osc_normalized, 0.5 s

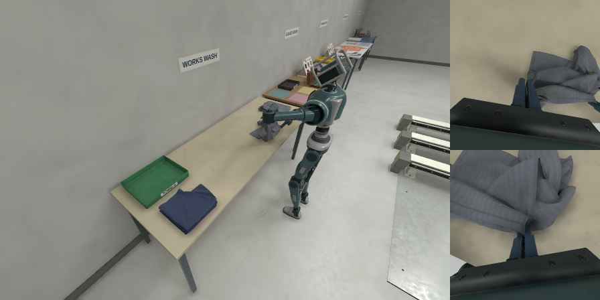R 392 -193 39, 47 27 -84, 48 -88 -1, 3. L 467 138 218, 46 -6 -89, -16 -99 -1, 4. Base. Camera -185 1534 1110, 48 -61 -62, -80 -61 -2

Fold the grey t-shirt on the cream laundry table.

[0.001, 0.002, -0.001, 0.002, -0.001, -0.001, -0.15, 0.000, 0.000, 0.000, 0.000, 0.000, 0.000, 0.90, 0.000, 0.000, 0.000]
